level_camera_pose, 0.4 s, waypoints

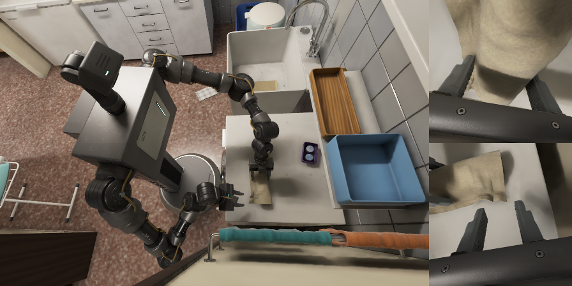R 7 946 124, 65 76 -1, -2 0 -100, 38. L 111 1020 240, 0 88 -47, 100 0 0, 67. Base. Camera 1042, -11 91 40, 99 12 0
R502737281565576499498500400038 L528755310500588453600500500067 B500500500

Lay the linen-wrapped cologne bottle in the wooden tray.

R502736281 L528755310500588453600500500055
